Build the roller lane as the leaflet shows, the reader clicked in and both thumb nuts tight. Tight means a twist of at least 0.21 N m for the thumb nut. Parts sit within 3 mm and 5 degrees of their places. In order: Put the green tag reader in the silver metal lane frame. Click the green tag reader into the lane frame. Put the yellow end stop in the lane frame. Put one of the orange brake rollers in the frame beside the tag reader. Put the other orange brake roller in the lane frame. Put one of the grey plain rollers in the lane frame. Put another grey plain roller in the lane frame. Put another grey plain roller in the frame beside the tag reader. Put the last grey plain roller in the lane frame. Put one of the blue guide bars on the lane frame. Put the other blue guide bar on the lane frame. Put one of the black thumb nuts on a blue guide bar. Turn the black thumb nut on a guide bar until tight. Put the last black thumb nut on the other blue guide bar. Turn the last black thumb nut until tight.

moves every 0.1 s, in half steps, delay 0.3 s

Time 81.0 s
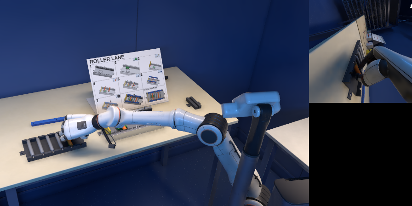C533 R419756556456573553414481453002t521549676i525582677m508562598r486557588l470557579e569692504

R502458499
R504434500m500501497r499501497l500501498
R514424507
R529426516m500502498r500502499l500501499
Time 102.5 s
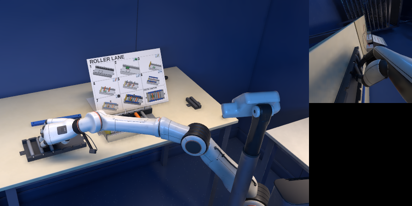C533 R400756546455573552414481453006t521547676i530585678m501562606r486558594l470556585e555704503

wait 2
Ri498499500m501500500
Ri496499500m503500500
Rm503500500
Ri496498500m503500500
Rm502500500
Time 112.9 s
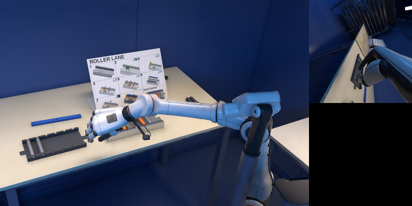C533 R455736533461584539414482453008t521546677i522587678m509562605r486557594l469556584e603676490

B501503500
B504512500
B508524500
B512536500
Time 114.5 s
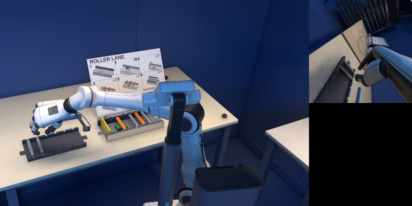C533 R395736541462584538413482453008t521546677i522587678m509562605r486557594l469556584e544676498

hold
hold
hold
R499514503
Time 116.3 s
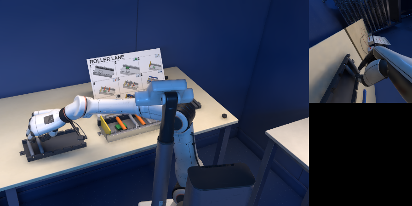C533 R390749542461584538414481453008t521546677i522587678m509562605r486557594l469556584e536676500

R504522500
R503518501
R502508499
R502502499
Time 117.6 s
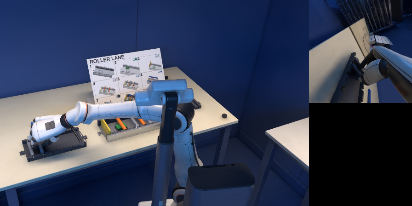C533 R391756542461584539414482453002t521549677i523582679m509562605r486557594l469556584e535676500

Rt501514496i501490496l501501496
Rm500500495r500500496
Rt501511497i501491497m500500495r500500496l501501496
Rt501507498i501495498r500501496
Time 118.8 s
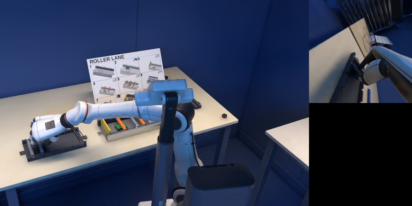C533 R391755542461584539414482453001t521550677i523581678m509563593r486559583l469558575e535676500

R544436524499500498500
R571466541i501493498l500500499
R588490550t500508498i501492498m500500498r499501498l500500498
R593498551t501510497i502491497m500500497l500501498
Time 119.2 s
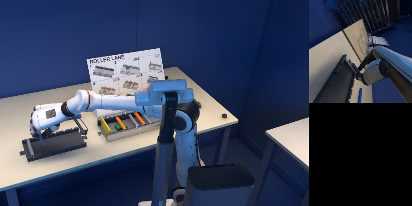C533 R393742542461583539414481453001t521550677i523581678m509563593r486560583l469558575e539675499

R593500551t501511497i502490497r500501497
R594500554t502512496i502489496m500500498l501501499
R594500554500502496500
R594502554
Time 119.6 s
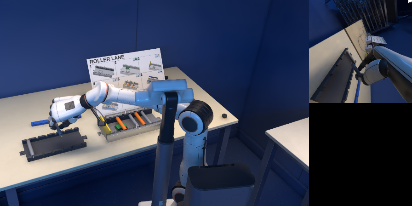C533 R413737553461583539414481453001t521550677i523581678m509564591r485561581l469559574e550674495

R595502552
R593502551500500496500
R592500553
R594500554
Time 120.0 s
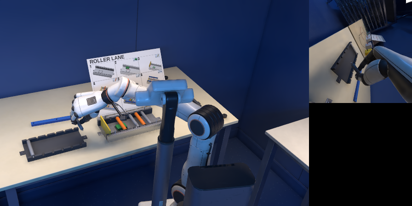C533 R433737565461583539414482453000t521550676i523581678m509564590r486561580l469560573e558674489

R594502552
R592502553500502496500
R592502553
R594500554
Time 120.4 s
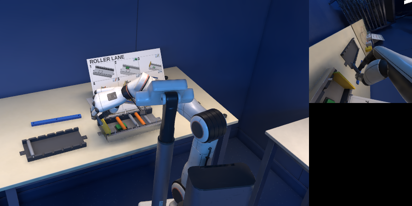C533 R451737575461583539414482452000t521550676i523581678m509564590r486561580l469560573e560674485

R588506550500500496500
R579514544
R559528533
R535542519500502496500
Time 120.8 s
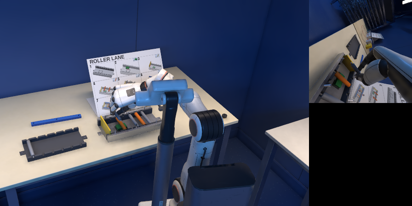C533 R473737587462583540414483453000t521550676i523581678m509564590r486561580l469560573e558674485

R515540509
R505518502
R503502501
Rt501508498i501493498l500500499
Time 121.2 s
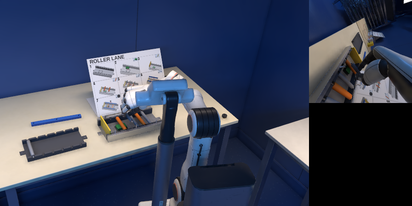C533 R484744593463584540413484453000t521550676i523581678m509564590r486561580l469560573e556674488

Rt501505499i500496499r499500500l500499500
R503504497m500500502r499499502l501499502
R507514492503504501500m500499503
R507520492r500499502l501499502
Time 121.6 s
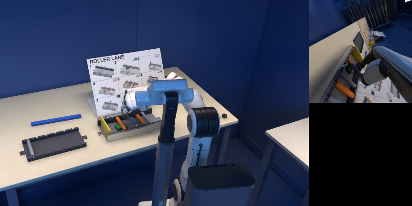C533 R484745593464584540413485453001t521550676i523581678m509564590r486561580l469560572e556674489

R505518496
R502514499m500500501r500500501
R500510500l501500501
R502508499
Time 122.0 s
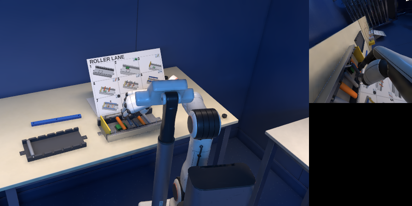C533 R485749592464584541412485454001t521550677i523582678m509563592r485560582l469558575e556674487

R502508499
hold
R502502499
hold
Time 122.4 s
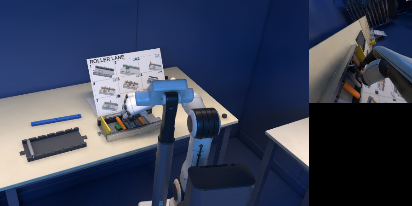C533 R485751592464584541412485454001t521550677i523582678m510563593r485560583l469558575e556674488

hold
hold
Rt500503499i500497499
Rt500499500i500499500l500500501
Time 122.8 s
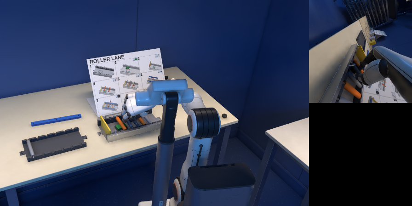C533 R485752592464584541412485454001t521550677i523582678m510563593r485560583l469558576e556674488

Ri500501500l500500501
Rt500498500i500502500l501500500
Rt500497500i500502500l501500500
Rt500496500i499503500
Rt500494501i499503500
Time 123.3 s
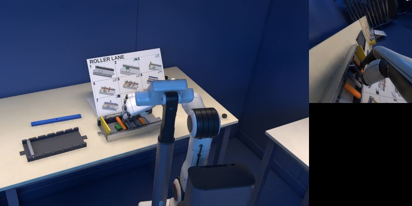C533 R485752592464584541412485454002t521550677i522583679m510563593r485560583l469558576e556674488

Rt500494501
Rt500493501
Rt500493501i500501500
Rt500492501
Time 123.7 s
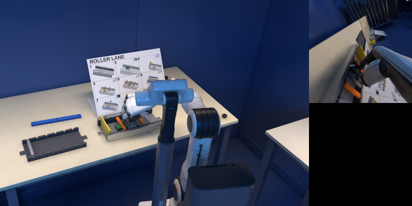C533 R485752592464584541412485454004t521549676i522585678m510563593r485560583l469558576e556674488

hold
R503498501t500491502
R503498501
R503496501t500491502
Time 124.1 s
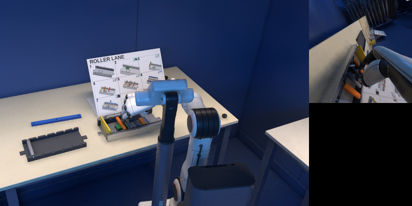C533 R485752592464584541412485454005t521548676i522586678m510563593r485560583l469558576e556674488

R504496500t500491502
R504494500
R503492501
R502474499
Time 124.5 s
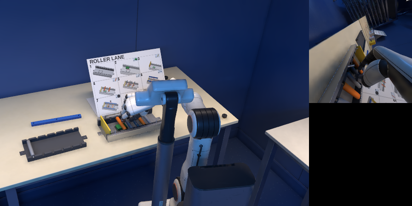C533 R485751592464584541412485454008t521546676i522586678m510563593r485560583l469558576e556674488

R500448500t501495501
R483436490t501502500m500500503r500499502l500499502
R454446475t500506499m500499507r500497504l500500503
R429466459t500507499m499499507r500497505l500500504
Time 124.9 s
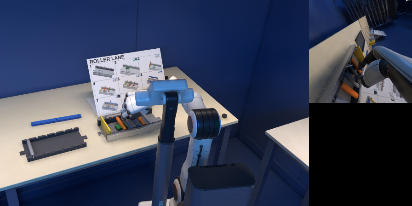C533 R485749592464584541412485454012t521541677i522586678m510563593r485560583l469558576e556674487

R415484452m499500507r500497505l500501504
R409496449m499499504r500500503l501500502
R408498447500498504500m500500503r500500503l501500502
R408498447m500500503r500500503
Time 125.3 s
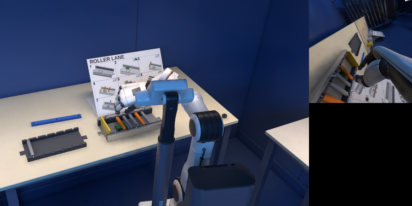C533 R476737587465584541412486454010t521543677i522587678m509562599r486557587l469557579e558674483

R406498448r500500503l500499502
R409500449r500501502
R408500447500498504500
R406500448r500501501l501499501
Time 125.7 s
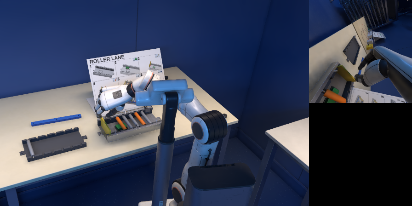C533 R455736576465584541412486454008t522545677i522587678m509561604r486556591l469557582e561674484

R406498446498498505500
R408500447l501499501
R409498449
R407498449
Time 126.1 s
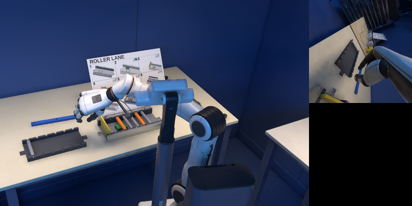C533 R434736565465584541412485454008t522545677i522587678m509561605r486557594l469556583e559674489

R406498448500498504500
R406500446
R409500449
R409502449500498504500
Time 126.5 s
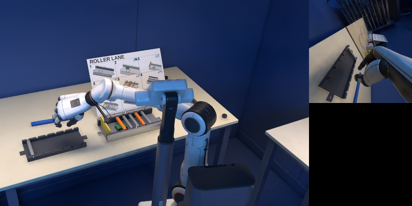C533 R414736554464585540412484454008t522545677i522587678m509561605r486557594l470555584e551674495

R412508450498498505500
R429520459
R455536474
R479548487
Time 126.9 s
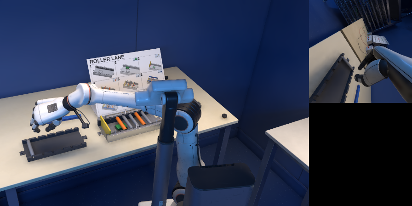C533 R396736545464585539413484454008t522545677i522587678m509561605r486557594l470555584e539675499

R494554496
R502540499
R504518498
hold
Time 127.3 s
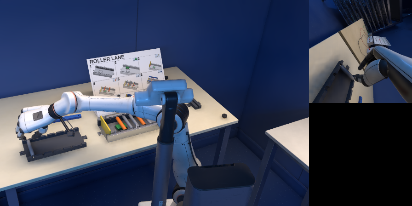C533 R382742537463585538413483454008t522545677i522587678m509561605r486557594l470555584e530678501

R502500499
hold
R502506499
R505518498500498500500
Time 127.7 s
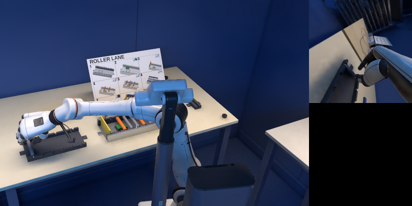C533 R382749537462584538413482454008t522545677i522587678m509561605r486557594l470555584e530678501

R505528498
R504528500
R503522501
hold
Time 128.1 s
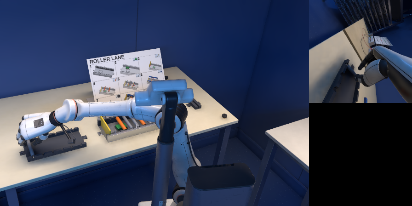C533 R382751537462584538414482453008t522545677i522587678m509561605r486557594l470555584e529678501

R502500499
hold
hold
Rt501506500i501494500
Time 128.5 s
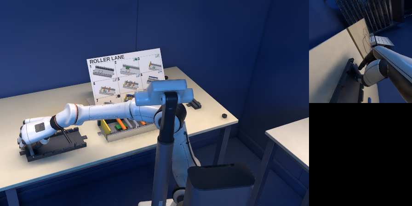C533 R382756537461584538414482453007t521546677i522587678m509561605r486557594l470555584e528678501

hold
Rt501506500i501494500
Rt501501499i500498499
Rt501505498i501494498m500500499r500500499l500500499
Rt501509497i501490497m500500496r500500496l501500496
Rt501512496i501489496m500499495
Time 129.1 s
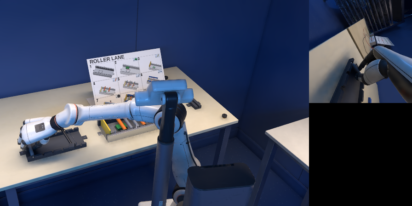C533 R382756537462584538414482453001t521550677i523583679m509561605r486557594l470555584e528678501

Rt501508498i501493498m500500495r500500496l501501496
Rt501505499i501496499m500500495r500500496l501501496
Rm500500496r500500496
Rm500500496r500501496l500501497
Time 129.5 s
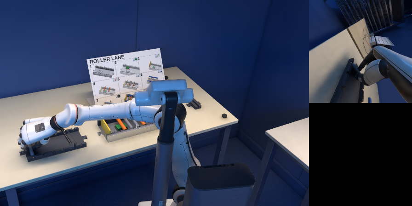C533 R382756537462584538414482453000t521550676i523581678m509562602r486557591l470556581e528678501

Rm500501496
hold
R502496499r499502498
R502490499
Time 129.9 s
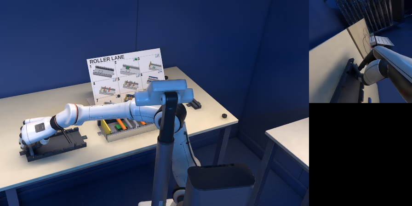C533 R382756537461584538414482453000t521550677i523582678m509562597r486557586l470557577e528678501

R503472501
R503446501
R506428504i500494498
R515422509
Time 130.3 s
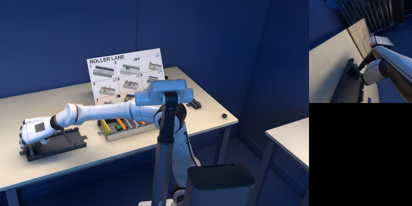C533 R382756537462584538414482453001t521550677i523582678m509563594r486559584l469558576e529678501

R538438520i500495498m500500499r500501499l500500499
R566466534501500497500
R583486544503500497500t501507498i501494498r500501498l501501499
R587496547502500495500t500508498i501493498m500500498r500501498l501501498
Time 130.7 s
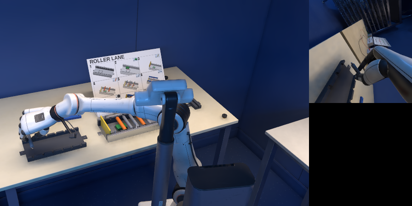C533 R384742537461584538414482453001t521550677i523581678m509563594r486559584l469558576e532677500

R587500547t501509497i502492497m500501497r500501497
R590502550502502495500t501510497i502490497m500501497l500501498
R592500549502502495500t501511497
R589500548501500493500m500500498
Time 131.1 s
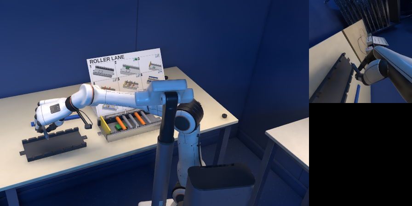C533 R400737546462584539414483452001t521550677i523581678m509563593r486560582l469558575e544675498

R590502550501500493500
R590502550501502493500i501489497
R590500550501502493500
R587500547503500492500
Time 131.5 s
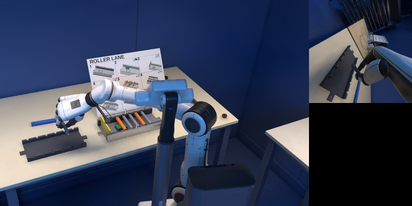C533 R419737557464584540413486452001t521551676i523581678m509564590r486561580l469559573e554674493

R589502548503500492500
R590502550501502493500
R590502550501502493500
R590502550501502493500
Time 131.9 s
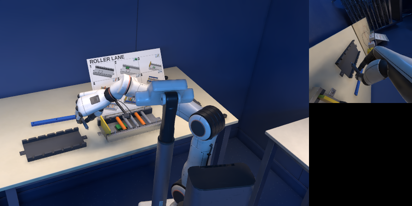C533 R436737566466584541413489452001t521551676i523581678m509564589r486561580l469559573e559674488

R584506546501502493500
R572516538501500493500
R550528528
R530542517
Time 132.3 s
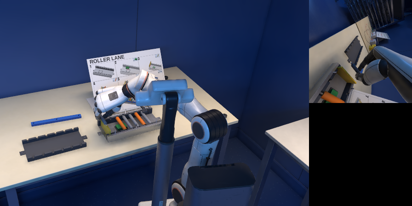C533 R455737576469585543413492452001t521551676i523581678m509564589r486561580l469559573e560674484

R514536507
R505518502t501509498i501491497r500501499
Rt502510497i502490496
Rt501507498i501493498
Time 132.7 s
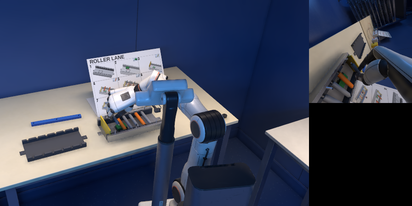C533 R469743584471585543413494452001t521551676i523581678m509564589r486561580l469559573e559674484

Rt501505499i501496499m500500501r499500501
R502504499502502499500m500499503r500499502l501499502
R503512497m500499504
R502516495500502500500r500499502l501499502
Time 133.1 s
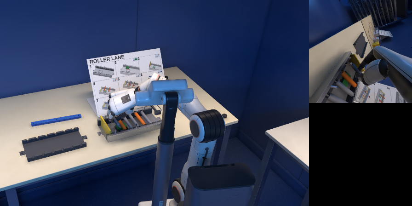C533 R470746584471585543412495452001t521550677i523581678m509564589r486561580l469559572e559674484

R503516497
R502514499
R503510501
R503510501
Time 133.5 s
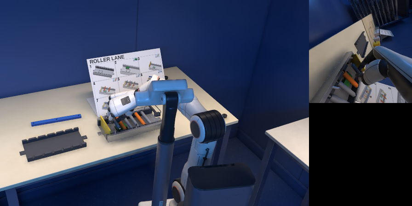C533 R470747584472585544412496453001t521550677i523582679m509563592r486560582l469558574e559674484

R502510499
R502508499
R502504499
hold
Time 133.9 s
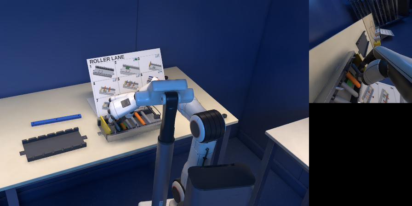C533 R470751584473585544412496453001t521550677i523582679m509563593r486560583l469558575e559674484

hold
hold
Rt500502499i500497499
Rt501500500i500499500
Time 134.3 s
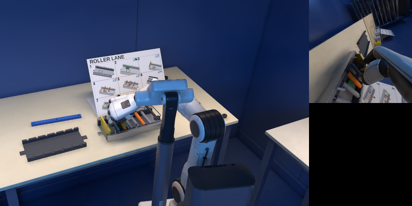C533 R470752584473585544412496453000t521551677i523582679m509563593r486560583l469558575e559674484

Rt500499500i500501500
Rt500498500i500502500
Rt500497500
Rt500496500i499503499
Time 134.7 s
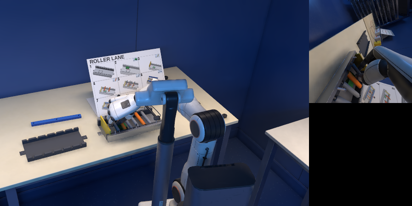C533 R470752584473585544412496453001t521551677i523583679m509563593r486560583l469558575e559674484

Rt500493500i499504499m500500503r500499503l500499502
Rt501492501i499503500l500500504
Rt501492501m500497506l500499505
Rt502492502m500498506r500500503l500500504
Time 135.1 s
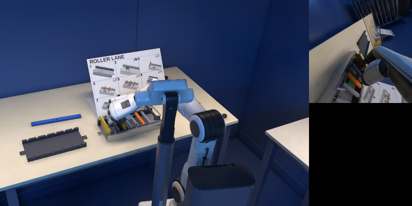C533 R470752584473585544412496453002t521550676i523585679m509563593r486560583l469558575e559674484

Rt502491502m500498506
Rr500500503l500500502
R503500501t502491502m499500503r500500503l501500502
R503498501t502490502m499501502r500500503
